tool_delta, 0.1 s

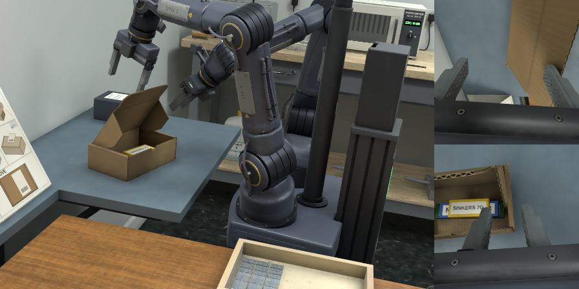R -68 448 1552, -58 74 34, 53 3 84, 35. L -207 373 1484, -26 95 16, 81 31 -50, 90. Base. Camera 617, 3 34 94, 100 -9 0

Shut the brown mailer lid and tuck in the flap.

R508545504510488488515 L500502500500500500501 B500500500
